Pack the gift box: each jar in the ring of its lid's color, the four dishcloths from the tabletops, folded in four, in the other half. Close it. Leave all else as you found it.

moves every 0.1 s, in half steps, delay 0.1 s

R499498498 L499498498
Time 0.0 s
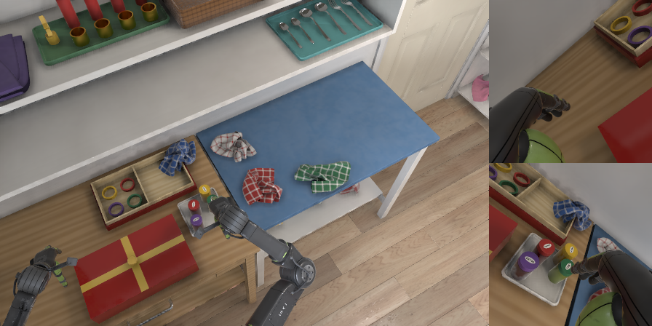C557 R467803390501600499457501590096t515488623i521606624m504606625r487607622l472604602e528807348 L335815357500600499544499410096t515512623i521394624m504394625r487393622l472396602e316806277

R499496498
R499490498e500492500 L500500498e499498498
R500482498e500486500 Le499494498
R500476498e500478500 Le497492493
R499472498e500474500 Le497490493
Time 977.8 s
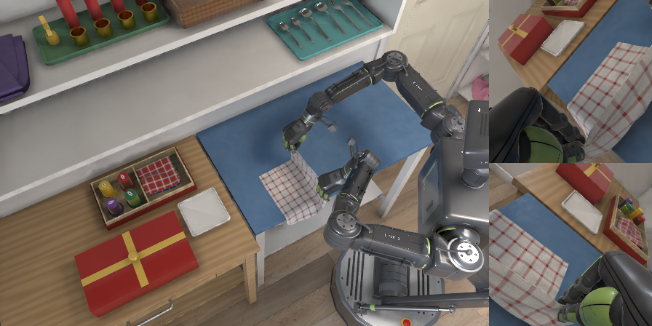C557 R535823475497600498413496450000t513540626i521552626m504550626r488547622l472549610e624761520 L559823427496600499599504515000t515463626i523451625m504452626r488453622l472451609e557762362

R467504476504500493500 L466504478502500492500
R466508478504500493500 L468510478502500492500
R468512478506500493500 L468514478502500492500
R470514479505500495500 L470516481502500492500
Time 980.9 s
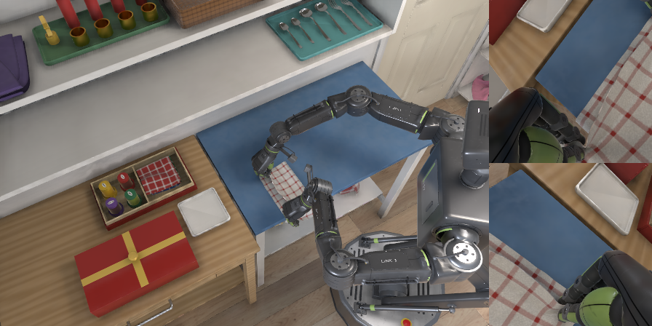C557 R508841458518598510415520451000t513540626i521552626m504550626r488547622l472549610e590771488 L533841411520598503597479515000t515463626i523451625m504452626r488453622l472451609e554774338

R494502492 L491502494
R496506493 L493506494
R497506495 L495508495
R499502498
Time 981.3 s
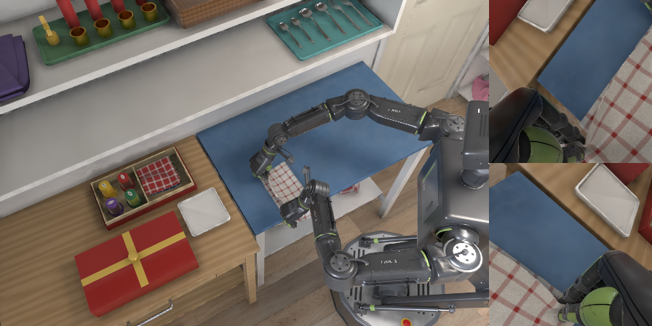C557 R506842457518598510415521451000t513540626i521552626m504550626r488547622l472549610e588772485 L531842410520598503597479515000t515463626i523451625m504452626r488453622l472451609e554774337

L500500498
hold
R502498499
hold
Rt503517495i500491497m500496498r500502500l500501500 Lt501485495i498506497m500503498r499498500l500498501
R500496498t502505498i501501499m500505499r500508500l499509501 L500498498t501496498i498495501m499494500r499492500l498491501
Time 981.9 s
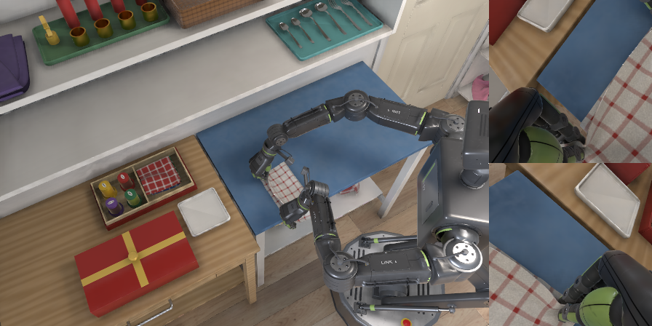C557 R506843457518598510415520451000t513540626i521552626m504550626r488547622l472549610e588772484 L530843410520598503597480515000t515463626i523451625m504452626r488453622l472451609e555774337

R499496498t502490499i500513501m500515500r499518501l499516501 L499496498t500509499i500485501m499481502r499482501l499484501
Rt502485498i499518500m501517499r500520501l500523500 L499496498t501515499i499481500m500480500r500480501l500482500
R501498496t501482498i499518499m500516499r500513500l501516499 L499496498t500516500i499483500m500484500r501487500
R499496498t500489499m500508499r501509499l501508499 L499498498t500509500i499490499m501493498r501491499l501492499
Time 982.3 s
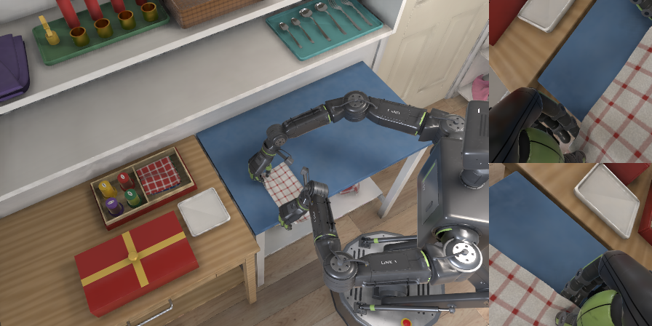C557 R505843457518598510415521451019t516531625i521564627m504565626r487565623l471568610e587773484 L530843409520598503597479515021t515471625i522436626m504434626r487435623l471434610e555774337

R499496498i500504499r500504499l501502499 L499498498l501495499
L499498498
R501498496 L499496498r500499500
R499496496l500501500 L499496498l500499500
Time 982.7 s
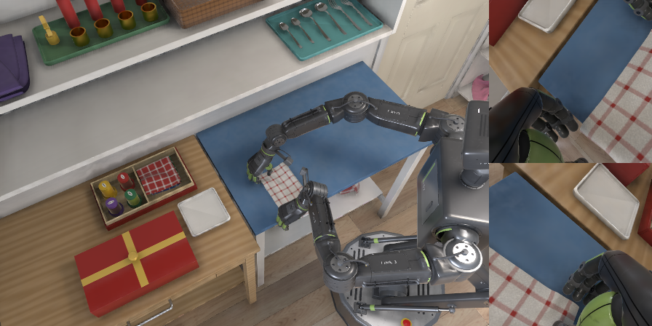C557 R505843456518598510415521451033t515523624i521571625m504570625r487570622l473572609e587773483 L529843409520598503597480515033t515477625i521429625m504430625r488429622l473428609e555774337

R499496496 L497496495
R499496498
R500498498 L499498498
hold
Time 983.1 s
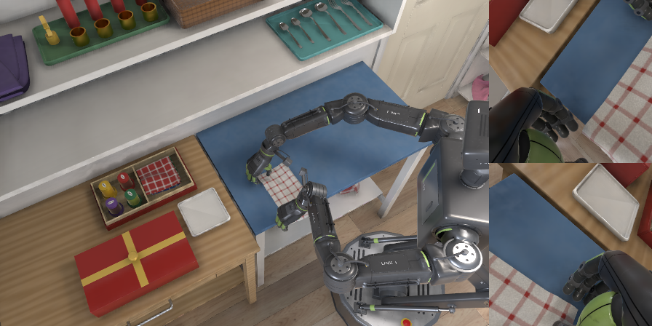C557 R504842456518598510415521451033t515523624i521571625m504570625r487571622l473573609e586773482 L528842408520598503597479515033t515477625i521429625m504430625r488429622l473427609e555774336

R502498499
hold
hold
hold
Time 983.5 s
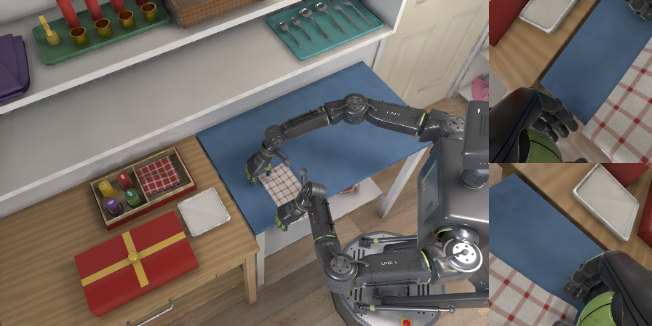C557 R504842456518598510415521451033t515523624i521571625m504570625r487571622l473573609e586773481 L528843408520598503597479515033t515477625i521429625m504430625r488429622l473427609e555774336

R494486499497500503500 L498486491499500504500
R488472497496502509500 L495474487498500510500
R492458498493504513500 L497458485498502516500
R500446500492508517500 L502448490498504518500
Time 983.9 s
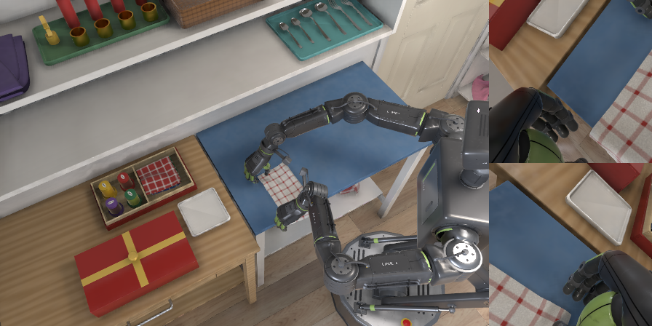C557 R502840455515598509414517451033t515523624i521571625m504570625r487571622l473573609e586773482 L527840407517598503597483515033t515477625i521429625m504430625r488429622l473427609e555773335

R508440502492512517500 L509442498498506516500
R514442501492514515500e525456541 L512442501498508516500
R521444499495514513500e523448534 L514444503499508514500
R525446498495516511500 L515446506499510512500e501466502
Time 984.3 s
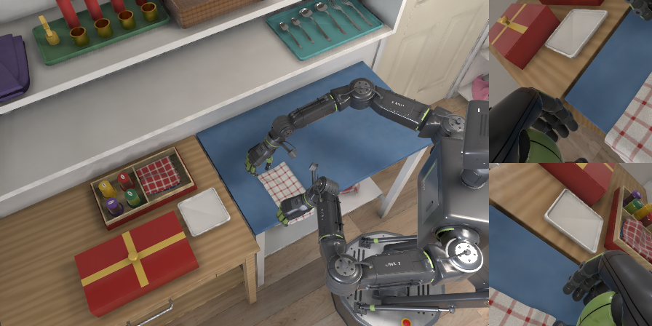C557 R503827455503600502409503459033t515523624i521571625m504570625r487571622l473573609e591765491 L528827406503600501599497510033t515477625i521429625m504430625r488429622l473427609e555767333

R532450495496518507500 L519450508500510510500
R536450494497518505500 L520452513500510508500
R539454493499518506500 L521454515499510506500
R537456492499518506500 L522456513499512506500
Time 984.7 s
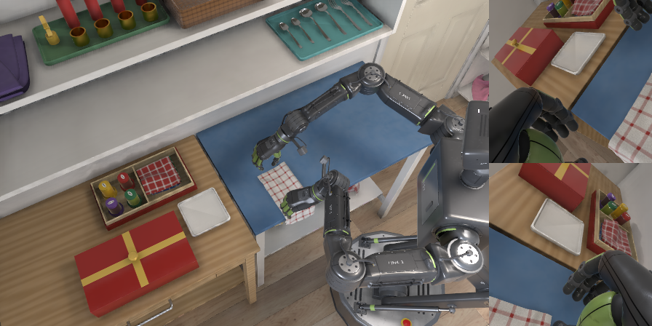C557 R509817454496600499404496471033t515523624i521571625m504570625r487571622l473573609e598754498 L531817409496600501600504503033t515477625i521429625m504430625r488429622l473427609e555760333

R532460493499516506500 L518460510501510506500
R528466494499514506500 L517466508501508504500
R522476495500512502500 L513474507499506504500
R515482495500508502500 L509482504500504502500
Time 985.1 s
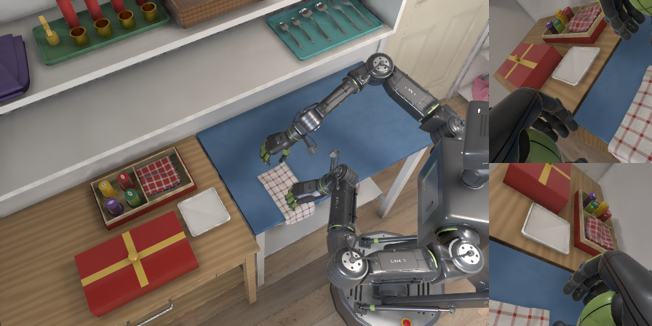C557 R515809453491600499402491482033t515523624i521571625m504570625r487571622l473573609e603747502 L535809411492600501600508496033t515477625i521429625m504430625r488429622l473427609e555756334

R509490498 L506490501
R504494499
hold
hold
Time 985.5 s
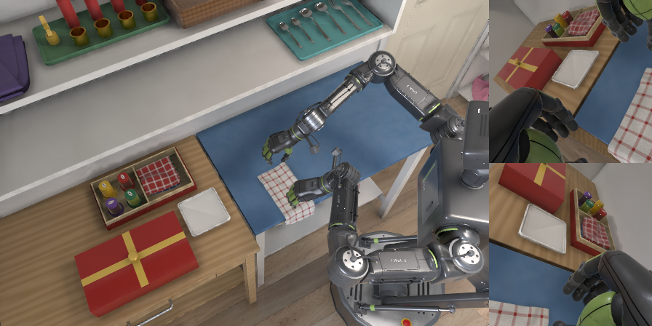C557 R517808453491600499402491484033t515523624i521571625m504570625r487571622l473573609e605745503 L535808412492600501600508495033t515477625i521429625m504430625r488429622l473427609e556755334

hold
B499505495
B497513486
B495522475
B494530465
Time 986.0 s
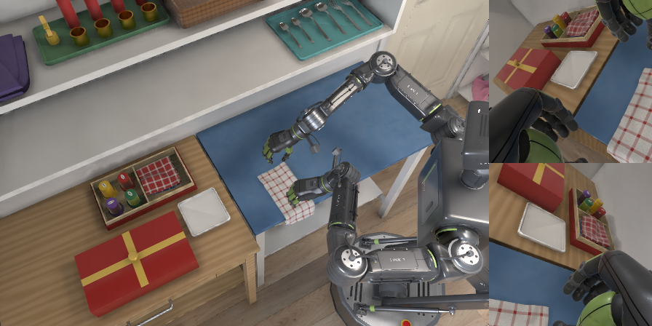C557 R518808454491600499401491486033t515523624i521571625m504570625r487571622l473573609e607745501 L536808412492600500599508493033t515477625i521429625m504430625r488429622l473427609e554755334

B493539456
B492547448
B491552442
B490558435
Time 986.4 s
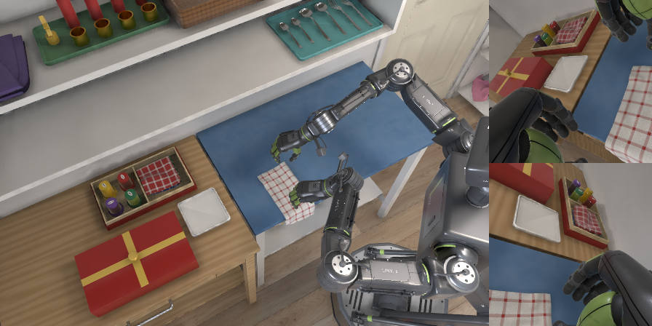C557 R525807454491600500400491498033t515523624i521571625m504570625r487571622l473573609e619745490 L538807410492600502598508480033t515477625i521429625m504430625r488429622l473427609e547755330

B489563429
B489567425
B490567424
B490569423
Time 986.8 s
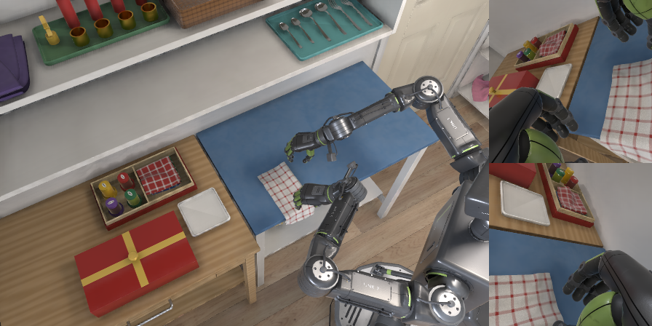C557 R538807453491600502402491519033t515523624i521571625m504570625r487571622l473573609e638745469 L542807407492600503592508461033t515477625i521429625m504430625r488429622l473427609e534755327

B489567424
B489565427
B490562429
B491558435
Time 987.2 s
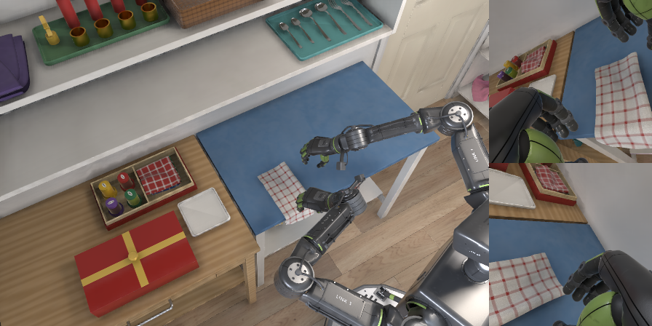C557 R551808448492600504409491541033t515523624i521571625m504570625r487571622l473573609e652745441 L544808404493600505580508441033t515477625i521429625m504430625r488429622l473427609e519755328

B491553441
B492546448
B493539455
R504498499 B494531465
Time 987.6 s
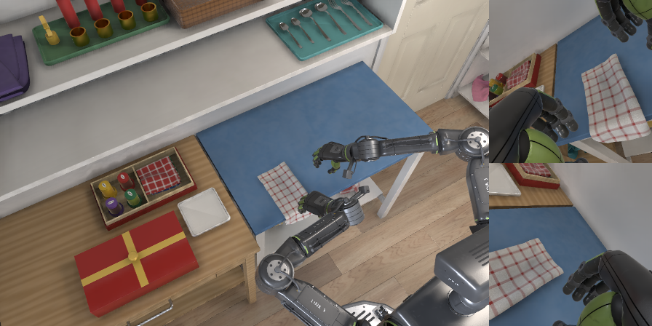C557 R560808443493600505418491557033t515523624i521571625m504570625r487571622l473573609e659745418 L545808400495600506568508427033t515477625i521429625m504430625r488429622l473427609e507755330

B495522476
L506498501 B497513485
hold
hold
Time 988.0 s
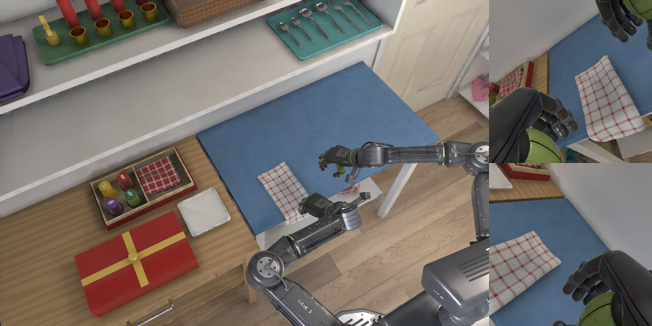C557 R564808440493600506423491563033t515523624i521571625m504570625r487571622l473573609e661745407 L546808398495600507562508422033t515477625i521429625m504430625r488429622l473427609e502755332

hold
hold
hold
hold
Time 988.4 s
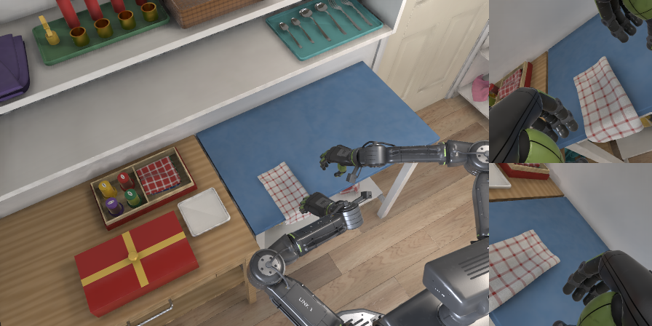C557 R565808441493600506423491563033t515523624i521571625m504570625r487571622l473573609e661745407 L547808399495600506562508422033t515477625i521429625m504430625r488429622l473427609e502755332

hold
hold
R505504489501502504500t500497500i500503500m500503500r500503500l500503500 L496506493508504502500t500502500i500498500m500497500r500498500l500497500
R507512479504504509500t500485500i500515500m500515500r500513500l500515500 L486514489515508506500t500514500i500486500m500485500r500487500l500485500
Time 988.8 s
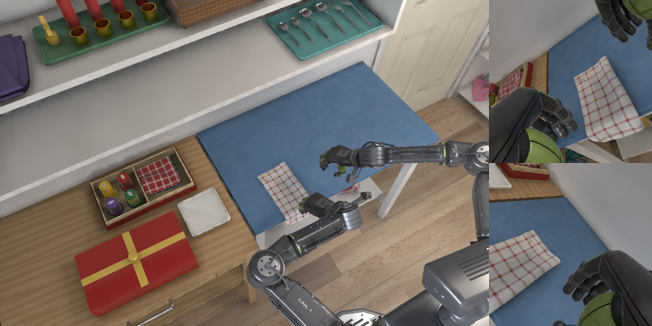C557 R565808440493600506423491563033t515523624i521571625m504570625r487571622l473573609e661745407 L547808399495600507562508422033t515477625i521429625m504430625r488429622l473427609e502755332

R508520467505504513500t500483500i500517500m500518500r500514500l501514500 L477522482521510507500t500517500i500483500m500483500r500483500l500482500
R509524461504504517500t500486500r500514500l501510500 L476526480525512508500
R510526457504506519500r500508500 L474530478529514509500
R511528460506506520500l500502500 L476530480529514509500
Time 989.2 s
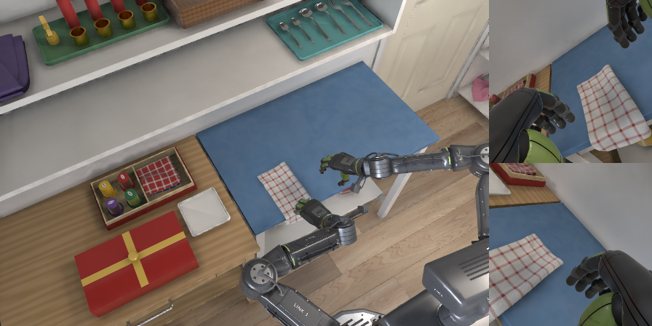C557 R566812434484598509426482565064t515508624i521587625m504587625r487584622l473588609e666749408 L542812397491597521556523420063t515492625i521414625m504414625r488414622l472410609e496759326

R509530461506506520500l499503499 L475532482529514509500t500501500r500499500
R509530463506506520500 L477534482529514509500e473536459
R508528467508504518500 L481534485529514509500
R507530471512502519500 L485532486527512508500
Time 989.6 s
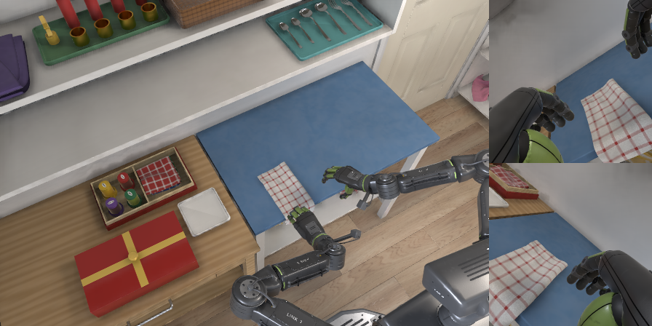C557 R568817427472595513432471567068t515505624i521588625m504588625r487589622l473589609e672760409 L537818394488591540546541421067t515494625i521412625m504412625r488412622l472409609e490767317

R504530474518502521500e513562497 L488530489524508510500e491526484
R503530478524500522500e512566494 L490528491524506512500e497536487
R503530480526500522500e508570492 L493528494524506514500
R503532480526500520500 L493532494524504514500
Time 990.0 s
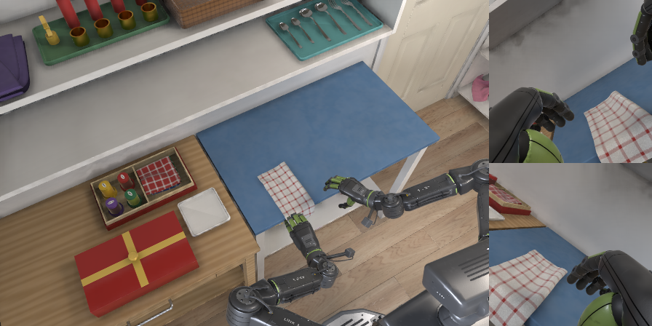C557 R568825422457587526439451563068t515505624i521588625m504588625r487589622l473589609e676773408 L534826392484579559535561429067t515495625i521412625m504412625r488411622l472409609e488775312

R500530482528500521500 L493528496524504512500
R498534483528500521500 L493532494524506512500
R498536483526498520500 L495532497524506512500e507548489
R500536484526498520500 L497530497524506512500e508552485
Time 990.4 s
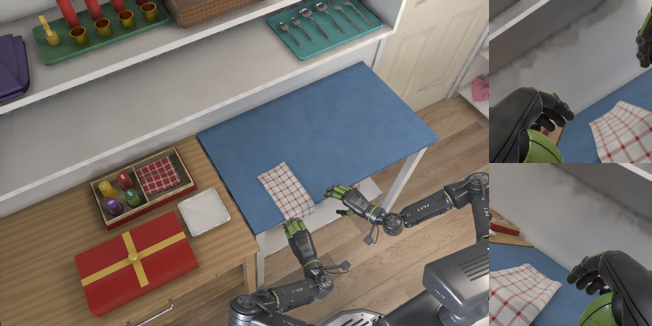C557 R568830419446574540447434553068t515505624i521588625m504588625r487589622l473589609e677788405 L532831392480568571527573437067t515495625i521412625m504412625r488411622l472409609e488784310

R502534484528500521500 L495530497522504513500
R500534484526500520500 L495532497522504513500
R499530485524500520500e477546484 L497528497520504511500
R499524487519500517500e476534488 L497522497517504508500e512534493
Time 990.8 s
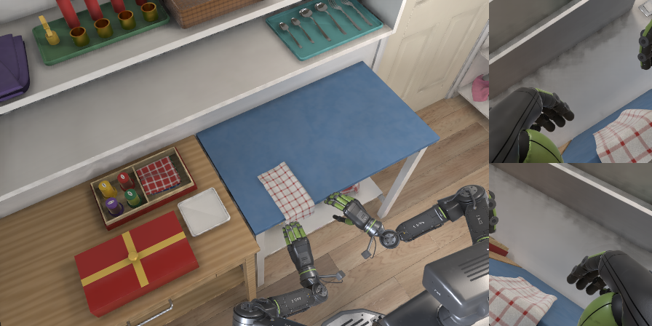C557 R568839415435554553459416536068t515505624i521588625m504588625r487589622l473589609e675801401 L531839392477551583516586451067t515495625i521412625m504412625r488411622l472409609e491794309

R498518489514500511500 L499516498513504507500e509530488
R500512492511500507500 L499512498509502504500e507524489
R499504496 L500504498
R500502498501500502500 L500500498
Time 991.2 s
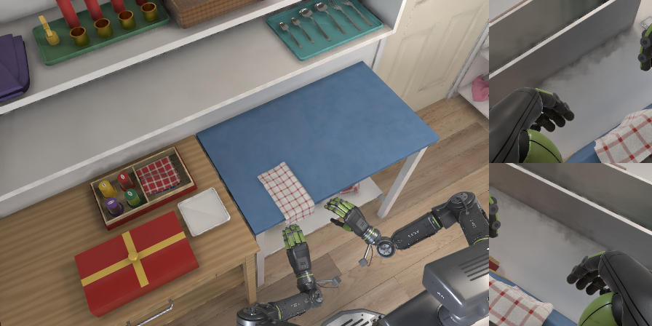C557 R567843414430542559467409526068t515505624i521588625m504588625r487589622l473589609e671807399 L530843392477541588510591460067t515495625i521412625m504412625r488411622l472409609e493800307

R502498500
R502498500500500500500
R500498500502500500500 L500500500501500502500
R494508499507500504500 L503508507507500506500
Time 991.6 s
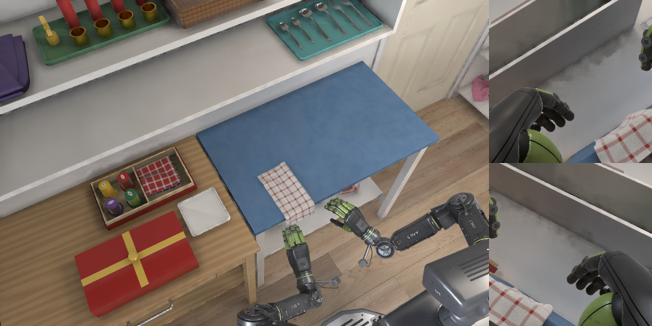C557 R567843414430541559468409525068t515505624i521588625m504588625r487589622l473589609e671807398 L530843392477541588510591460067t515495625i521412625m504412625r488411622l472409609e493801307

R486520499514500509500 L507520514514500509500
R477530501520500513500 L512528521522500511500
R473536500524500514500 L513534525525500514500
R473536500525502516500 L514534528525500516500
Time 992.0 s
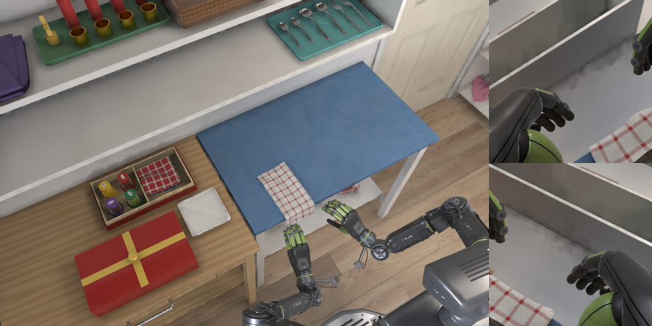C557 R564847414428531562474405516068t515505624i521588625m504588625r487589622l473589609e665813396 L531847395475530592504595469067t515495625i521412625m504412625r488411622l472409609e498807310

R475536500525502516500 L515534526525500516500e559558520
R475534500524500514500 L513532524524498514500e562556516
R478530499520500513500 L510530521520498513500
R484522500516500510500 L509522516516500510500
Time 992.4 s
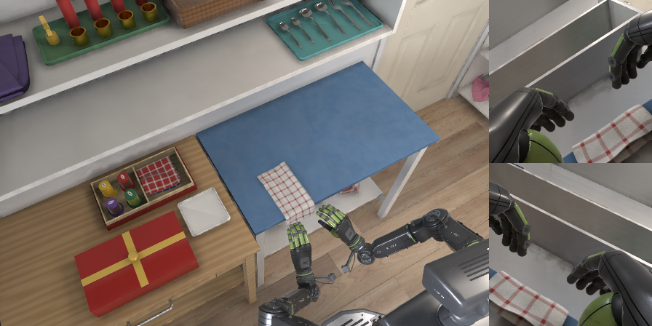C557 R558854415426510566485401499068t515505624i521588625m504588625r487589622l473589609e652822390 L533854401472510596492599487067t515495625i521412625m504412625r488411622l472409609e510818315

R489514502511500507500 L506514512511500507500
R496508499505500503500
R500502498502502500500
L500498498
